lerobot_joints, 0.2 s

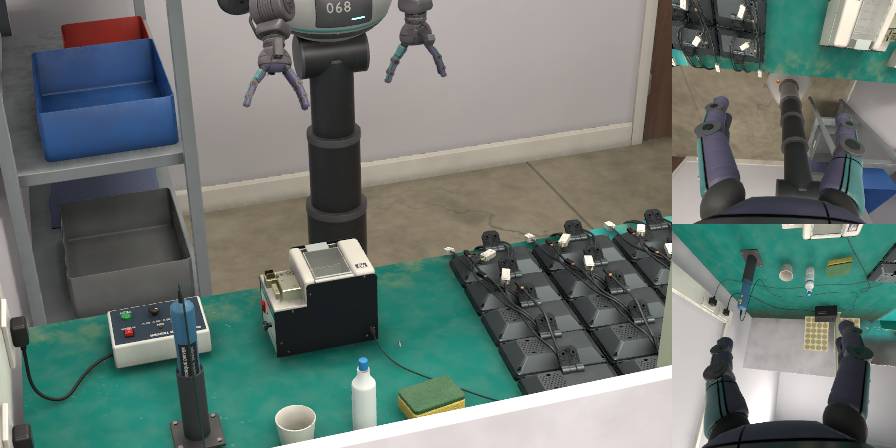R joints 158 -2 4 131 41 18 -129, 371 -191 1195, 66 -15 -73, 6 99 -15, 83, tips 0 -50 96, 8 49 97, -8 49 97. L joints 127 23 60 104 121 71 -24, 318 72 1189, 0 0 -100, 0 -100 0, 83, tips 0 50 96, 8 -49 97, -8 -49 97. Torso joints 510. Camera 2035 -517 1912, -84 21 -49, 26 96 -3
{"right_j1.pos": 158.3, "right_j2.pos": -1.8, "right_j3.pos": 4.3, "right_j4.pos": 130.7, "right_j5.pos": 41.1, "right_j6.pos": 18.1, "right_j7.pos": -129.3, "right_grip.pos": 100, "right_thumb_x.pos": 0.0, "right_thumb_y.pos": -49.8, "right_thumb_z.pos": 96.1, "right_index_x.pos": 7.6, "right_index_y.pos": 49.0, "right_index_z.pos": 96.9, "right_middle_x.pos": -7.6, "right_middle_y.pos": 49.0, "right_middle_z.pos": 96.9, "left_j1.pos": 126.9, "left_j2.pos": 23.4, "left_j3.pos": 59.9, "left_j4.pos": 103.8, "left_j5.pos": 121.1, "left_j6.pos": 71.3, "left_j7.pos": -23.9, "left_grip.pos": 100, "left_thumb_x.pos": 0.0, "left_thumb_y.pos": 50.0, "left_thumb_z.pos": 96.0, "left_index_x.pos": 7.6, "left_index_y.pos": -49.3, "left_index_z.pos": 96.7, "left_middle_x.pos": -7.6, "left_middle_y.pos": -49.3, "left_middle_z.pos": 96.7, "t1.pos": 510.5}

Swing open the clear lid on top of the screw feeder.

{"right_j1.pos": 153.4, "right_j2.pos": 9.2, "right_j3.pos": 19.1, "right_j4.pos": 130.1, "right_j5.pos": 48.8, "right_j6.pos": 32.9, "right_j7.pos": -114.9, "right_grip.pos": 100, "right_thumb_x.pos": 0.0, "right_thumb_y.pos": -49.8, "right_thumb_z.pos": 96.1, "right_index_x.pos": 7.6, "right_index_y.pos": 49.0, "right_index_z.pos": 96.9, "right_middle_x.pos": -7.6, "right_middle_y.pos": 49.0, "right_middle_z.pos": 96.9, "left_j1.pos": 126.9, "left_j2.pos": 23.4, "left_j3.pos": 59.9, "left_j4.pos": 103.8, "left_j5.pos": 121.0, "left_j6.pos": 71.3, "left_j7.pos": -23.9, "left_grip.pos": 100, "left_thumb_x.pos": 0.0, "left_thumb_y.pos": 50.0, "left_thumb_z.pos": 96.0, "left_index_x.pos": 7.6, "left_index_y.pos": -49.3, "left_index_z.pos": 96.7, "left_middle_x.pos": -7.6, "left_middle_y.pos": -49.3, "left_middle_z.pos": 96.7, "t1.pos": 510.6}
